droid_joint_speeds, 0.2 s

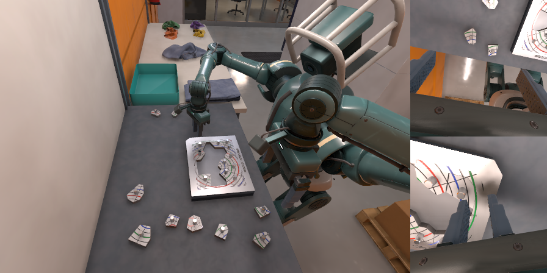R joints 101 37 -99 111 -82 84 -133, 413 -118 102, -1 1 -100, 44 -90 -1, 26. L joints 6 124 28 119 -43 99 -140, 285 304 324, 0 0 -100, 0 -100 0, 110. Torso joints 374. Base. Camera 502 551 693, -14 -72 -68, -99 13 6

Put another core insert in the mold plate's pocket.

[-0.04, 0.41, -0.03, -0.46, -0.04, 0.05, 0.00, 0.77, 0.00, 0.00, 0.00, 0.00, 0.00, 0.00, 0.00, 0.00, 0.000, 0.000, 0.000, 0.00]
